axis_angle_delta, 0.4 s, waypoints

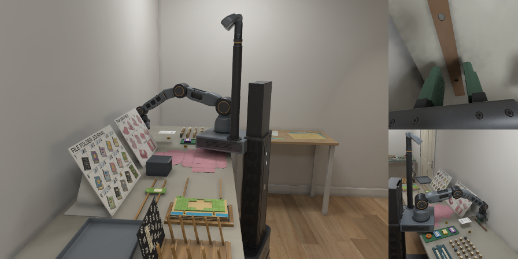R 657 77 36, -1 0 -100, -93 -37 1, 32. Base. Camera -602 1844 581, 42 -88 -22, -90 -43 1

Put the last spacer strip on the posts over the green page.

position: -0.1 0.1 -2.5
base: 0.0 0.0 0.0
